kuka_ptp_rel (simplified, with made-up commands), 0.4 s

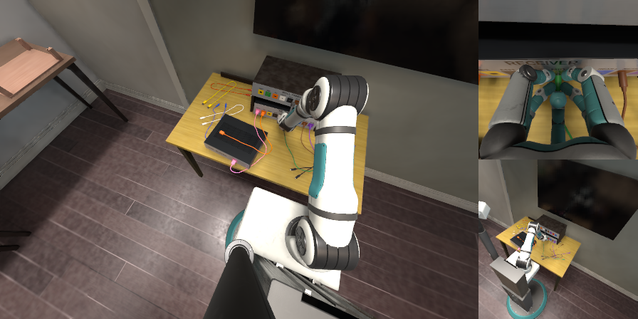R joints -19 55 101 36 -21 123, 716 176 814, 68 2 -73, -58 -61 -55, 20, tips 0 -23 146, 21 -7 147, 7 8 144, 12 -17 93, -11 -4 145. Torso joints 714. Base. Camera -2 211 1637, 39 16 -91, 37 -93 0

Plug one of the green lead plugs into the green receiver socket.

PTP_REL {A1 -0.01, A2 -0.04, A3 0.06, A4 -0.03, A5 -0.03, A6 0.04}
GRIP(26.5)
SET_thumb({thumb_x 0.0, thumb_y 1.7, thumb_z 0.7})
SET_index({index_x -0.8, index_y 0.2, index_z 0.2})
SET_middle({middle_x 8.4, middle_y 10.8, middle_z 4.1})
SET_little({little_x -11.4, little_y -4.0, little_z 5.0})
